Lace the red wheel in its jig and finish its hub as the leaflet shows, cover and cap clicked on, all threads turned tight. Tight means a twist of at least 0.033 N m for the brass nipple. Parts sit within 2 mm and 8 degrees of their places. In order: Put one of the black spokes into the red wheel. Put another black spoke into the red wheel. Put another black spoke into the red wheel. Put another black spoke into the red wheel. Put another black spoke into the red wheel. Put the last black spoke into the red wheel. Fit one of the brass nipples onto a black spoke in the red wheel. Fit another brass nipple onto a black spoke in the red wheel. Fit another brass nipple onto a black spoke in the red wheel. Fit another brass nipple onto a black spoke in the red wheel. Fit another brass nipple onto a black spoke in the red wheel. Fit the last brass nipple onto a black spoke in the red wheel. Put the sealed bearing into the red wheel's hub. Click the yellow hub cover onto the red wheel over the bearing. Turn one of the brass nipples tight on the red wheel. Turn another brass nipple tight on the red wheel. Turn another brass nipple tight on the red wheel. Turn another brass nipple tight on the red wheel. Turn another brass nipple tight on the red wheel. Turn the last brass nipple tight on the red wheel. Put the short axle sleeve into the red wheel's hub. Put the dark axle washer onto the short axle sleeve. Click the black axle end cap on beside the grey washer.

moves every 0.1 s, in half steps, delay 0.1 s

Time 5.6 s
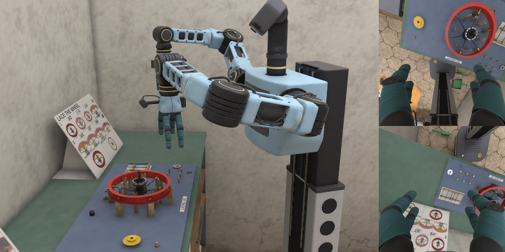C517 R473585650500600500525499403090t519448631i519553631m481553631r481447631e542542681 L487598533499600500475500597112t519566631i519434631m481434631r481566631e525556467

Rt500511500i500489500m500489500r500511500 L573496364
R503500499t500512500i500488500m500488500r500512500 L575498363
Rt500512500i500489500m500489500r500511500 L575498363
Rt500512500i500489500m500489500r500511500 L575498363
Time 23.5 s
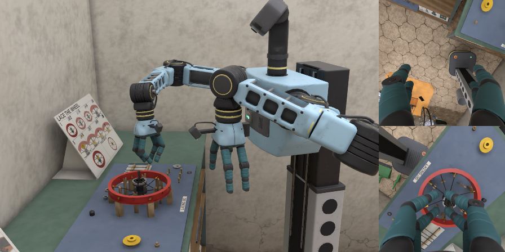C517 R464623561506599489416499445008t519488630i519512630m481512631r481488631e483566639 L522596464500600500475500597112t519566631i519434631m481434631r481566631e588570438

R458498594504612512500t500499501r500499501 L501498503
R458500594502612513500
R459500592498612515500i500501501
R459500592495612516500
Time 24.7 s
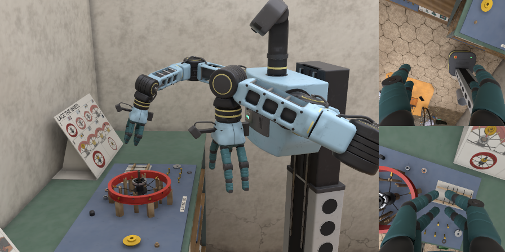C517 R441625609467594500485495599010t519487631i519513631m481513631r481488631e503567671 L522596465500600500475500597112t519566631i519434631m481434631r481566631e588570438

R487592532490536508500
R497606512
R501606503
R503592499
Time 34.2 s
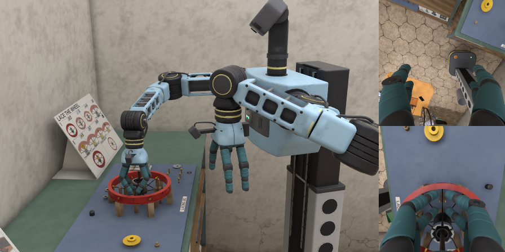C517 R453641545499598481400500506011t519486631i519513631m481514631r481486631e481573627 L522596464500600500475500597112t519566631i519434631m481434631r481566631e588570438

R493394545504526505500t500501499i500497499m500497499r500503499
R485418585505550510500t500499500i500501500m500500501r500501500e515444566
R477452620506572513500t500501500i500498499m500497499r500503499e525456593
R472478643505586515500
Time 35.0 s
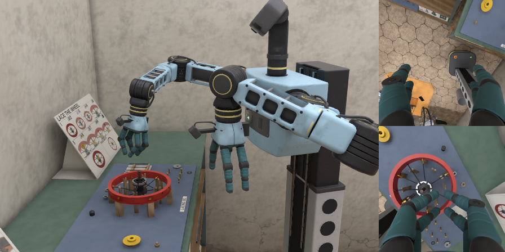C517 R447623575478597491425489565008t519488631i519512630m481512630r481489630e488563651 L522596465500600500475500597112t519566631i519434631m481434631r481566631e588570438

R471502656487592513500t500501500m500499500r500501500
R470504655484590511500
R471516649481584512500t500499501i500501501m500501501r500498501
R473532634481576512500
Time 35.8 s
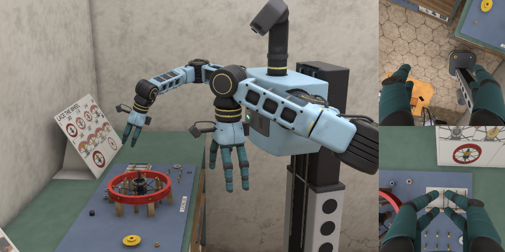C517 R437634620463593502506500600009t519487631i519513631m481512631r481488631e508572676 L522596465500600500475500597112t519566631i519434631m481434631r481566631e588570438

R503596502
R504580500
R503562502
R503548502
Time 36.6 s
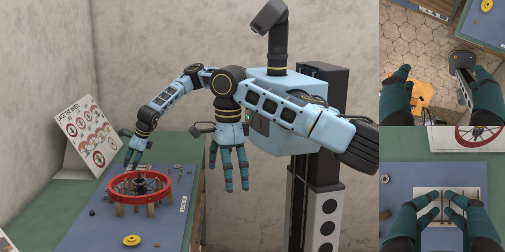C517 R437655621463593502507500600009t519487631i519513631m481512631r481488631e505576673 L522596465500600500475500597112t519566631i519434631m481434631r481566631e588570438

hold
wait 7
R503508502
R503516502500502500500
R503522502
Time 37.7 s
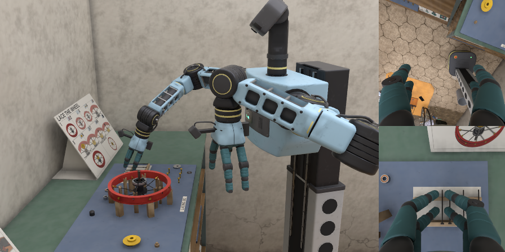C517 R437656621463593502507500600009t519487631i519513631m481512631r481488631e505576673 L522596465500600500475500597112t519566631i519434631m481434631r481566631e588570438

R502520501
R502516501
R503512502
hold
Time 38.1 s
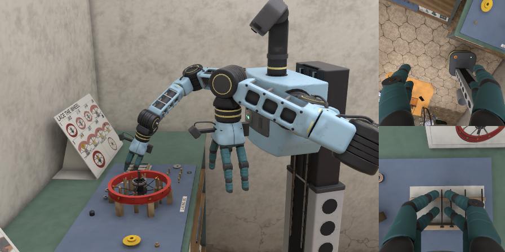C517 R437660621463593503508500600009t519487631i519513631m481512631r481488631e504577672 L522596465500600500475500597112t519566631i519434631m481434631r481566631e588570438

hold
hold
Rt500506499i500494499m500496500r500505500
Ri500494499
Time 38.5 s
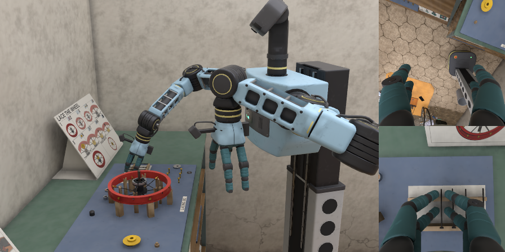C517 R438660621463593503508500600009t519487631i519513631m481512631r481488631e504577672 L522596465500600500475500597112t519566631i519434631m481434631r481566631e588570438

Rt500506500i500495500m500496500
Rt500504500i500496500m500496500r500505500
Rt500503500i500496500m500496500
Rt500501499i500497499m500497499r500503499
Rt500501499r500503498
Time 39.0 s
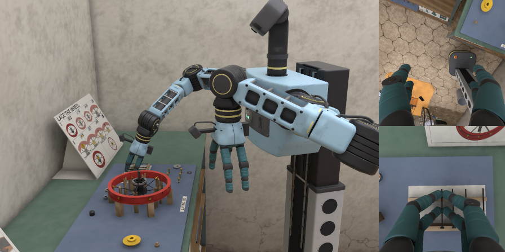C517 R438660621463593503508500600000t519494631i519507631m481508632r481492632e504577672 L522596465500600500475500597112t519566631i519434631m481434631r481566631e588570438

R500498500
R500494500
R503488499
R503482499
hold
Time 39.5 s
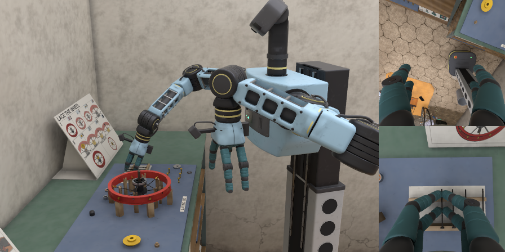C517 R437659621463593503508500600000t519493631i519507631m481508631r481492631e504577672 L522596465500600500475500597112t519566631i519434631m481434631r481566631e588570438

R502492501
hold
hold
R502470501
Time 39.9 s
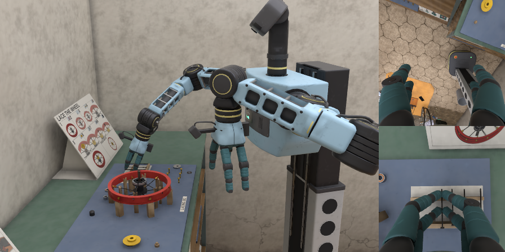C517 R437658621463593503508500600000t519493631i519507631m481508631r481492631e504577673 L522596465500600500475500597112t519566631i519434631m481434631r481566631e588570438

R503438499
R503402488500496500500
R504386472501494498500
R503402434500484496500e476468478
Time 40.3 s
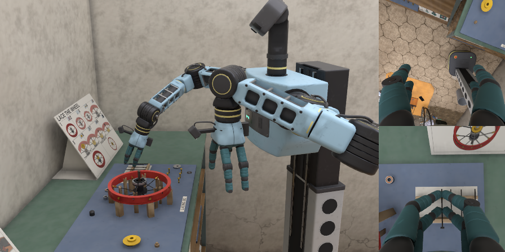C517 R437649621463593502507500600000t519493631i519507631m481508631r481492631e506575674 L522596465500600500475500597112t519566631i519434631m481434631r481566631e588570438

R503430396501476491500e448466451
R502462367500470488500
R504482354501468487500
R506494351501466487500
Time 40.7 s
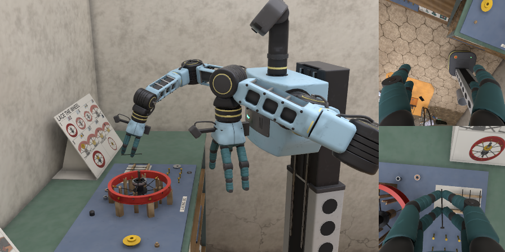C517 R438636606466594499495500600000t519493631i519507631m481508631r481492631e499570668 L522596465500600500475500597112t519566631i519434631m481434631r481566631e588570438

R508498350501466487500
R508498350500464488500
R507498352502466489500
R506502358502466489500
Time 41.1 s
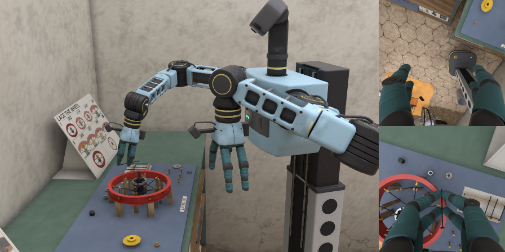C517 R438635580475597494475499597000t519493631i519507631m481508631r481492631e487569650 L522596465500600500475500597112t519566631i519434631m481434631r481566631e588570438

R506508372502470489500e471506381
R505518409501478494500
R505528451
R502532482
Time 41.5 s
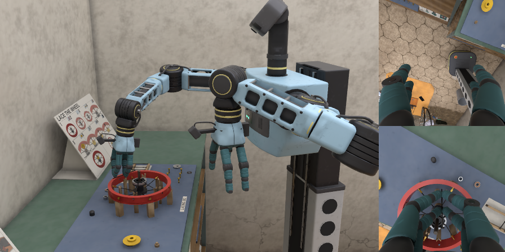C517 R439637557483598493459500591000t519493631i519507631m481508631r481492631e481570630 L522596464500600500475500597112t519566631i519434631m481434631r481566631e588570438

R501530498
R501520503
hold
hold
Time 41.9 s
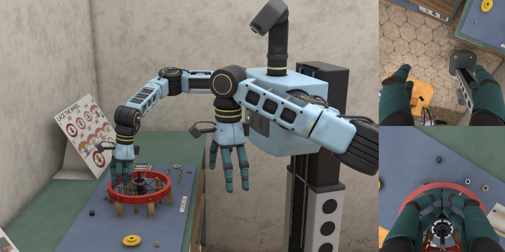C517 R439642555483598492457500590000t519493631i519507631m481508631r481492631e481572627 L522596465500600500475500597112t519566631i519434631m481434631r481566631e588570438

hold
hold
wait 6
R502504504
R502508504
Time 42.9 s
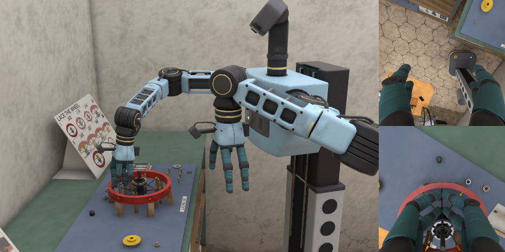C517 R439642554483598492457500590000t519493631i519507631m481508631r481492631e481572627 L522596464500600500475500597112t519566631i519434631m481434631r481566631e588570438

R502510504
R501510503
R501510503
R501510503
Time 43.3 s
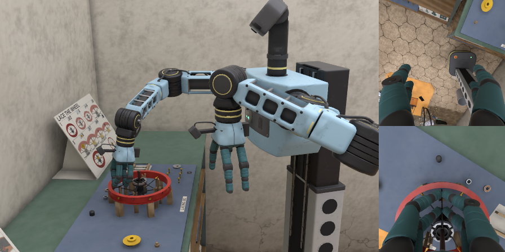C517 R439644555483598492457500590000t519493631i519507631m481508631r481492631e481573627 L522596464500600500475500597112t519566631i519434631m481434631r481566631e588570438

R501508503
hold
R502502501t500499499i500500499m500499499r500500499
Rt500496500i500504500m500503500r500497500
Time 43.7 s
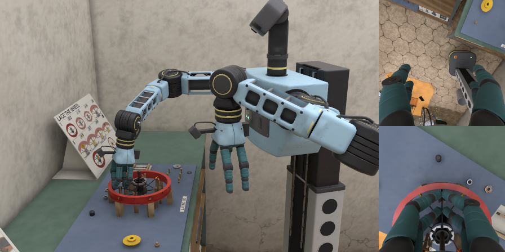C517 R439645555483598492457500590000t519493631i519507631m481508631r481492631e481574627 L522596464500600500475500597112t519566631i519434631m481434631r481566631e588570438

Rt500493500i500507500m500505500r500494500
Rm500506500r500494500
Rm500504500r500496500
hold
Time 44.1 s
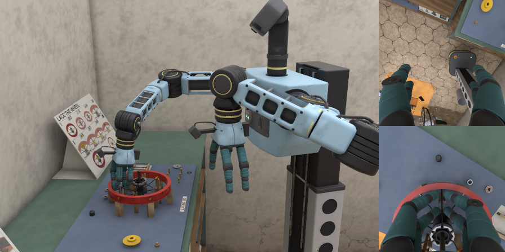C517 R439645555483598492457500590010t519487631i519513631m481513631r481487631e481574627 L522596464500600500475500597112t519566631i519434631m481434631r481566631e588570438

hold
hold
R501478503
R502458508500502500500i500499500m500499500
R501444533501508503500t500502499i500497499m500497499r500503499
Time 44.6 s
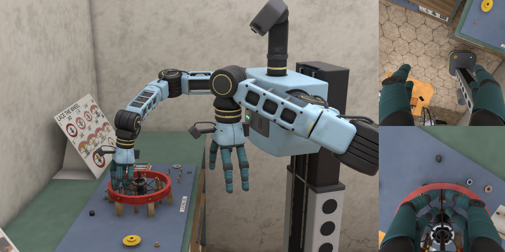C517 R439643555483598492457500590012t519486631i519514631m481514631r481486631e481572627 L522596464500600500475500597112t519566631i519434631m481434631r481566631e588570438

R499444566503514507500t500499500i500499500m500499500r500500501
R501460602503522511500t500502500i500497499m500497499r500503499
R500480629503528514500t500501500
R499494645502530515500
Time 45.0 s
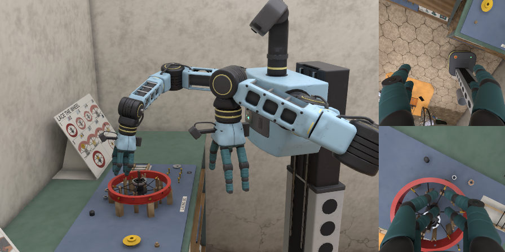C517 R439635566478597495465497594009t519487631i519512630m481512631r481488631e482569635 L522596464500600500475500597112t519566631i519434631m481434631r481566631e588570438

R499500650502532513500t500499500i500501500m500501500r500499500
R499500650500532512500t500500501i500502501m500502501r500499501
R499502650498532511500e565500604
R500502651496530510500m500501501
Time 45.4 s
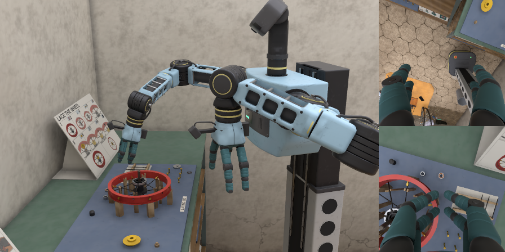C517 R438635591469595500483495598009t519487631i519512631m481512631r481488630e490568655 L522596465500600500475500597112t519566631i519434631m481434631r481566631e588570438

R499502650495530508500
R499512645493530507500
R499526631493526507500
R501554593495518504500
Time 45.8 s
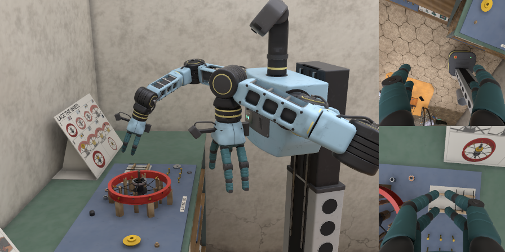C517 R438637619464593502503499600009t519488631i519513631m481513631r481488631e507571675 L522596465500600500475500597112t519566631i519434631m481434631r481566631e588571438

R502578550
R502582520500504500500
R501570506
R503552499
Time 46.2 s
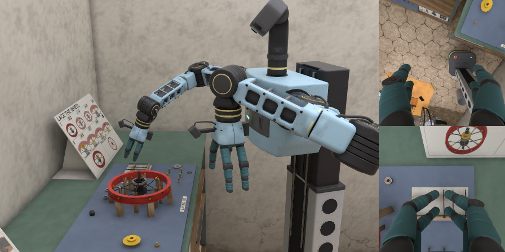C517 R437649626463593502507500600009t519488631i519513631m481513631r481488631e509574677 L522596465500600500475500597112t519566631i519434631m481434631r481566631e588570438

R504540500
R503524499
hold
hold
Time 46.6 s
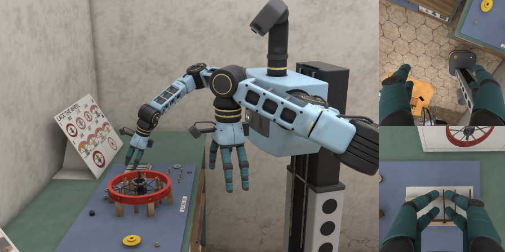C517 R438655626463593503507500600009t519488631i519513631m481513631r481488631e508576676 L522596465500600500475500597112t519566631i519434631m481434631r481566631e588571438

hold
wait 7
R503508507499498502500
R505516510501496503500
R505520510
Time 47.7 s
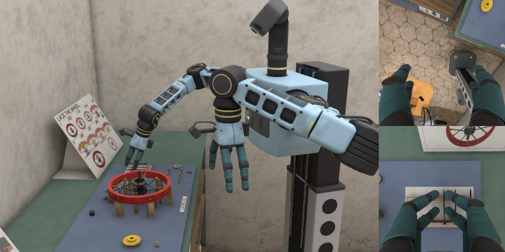C517 R437656626463593502507500600009t519488631i519513631m481513631r481488631e508576676 L522596465500600500475500597112t519566631i519434631m481434631r481566631e588570438

R504520505
R502516501
R502512501e493494496
R502508501e495492497
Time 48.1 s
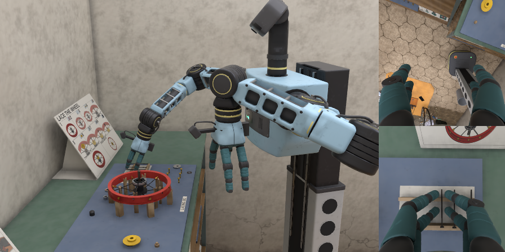C517 R438659627462592502505500600009t519488631i519513631m481513631r481488631e508577676 L522596465500600500475500597112t519566631i519434631m481434631r481566631e588570438

Re497494498
hold
Rt500506500i500495500m500495500r500505500
hold
